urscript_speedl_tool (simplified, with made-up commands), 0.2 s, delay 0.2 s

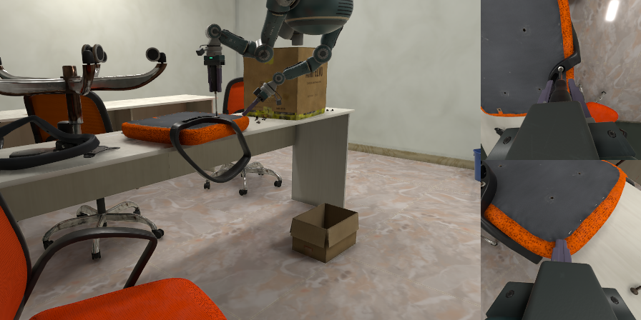R 17 243 1809, -71 71 -1, -2 0 100, 0. L -106 112 1613, 1 100 1, 84 0 -55, 30. Camera 1075, 0 25 97, 100 1 0

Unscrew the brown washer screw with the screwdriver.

right: speedl(in_tool([0.000, 0.000, 0.000, 0.00, 0.00, 0.00]), a=5)
right: rq_move(255)
left: speedl(in_tool([-0.003, -0.001, -0.003, 0.00, 0.00, 0.00]), a=5)
left: rq_move(254)
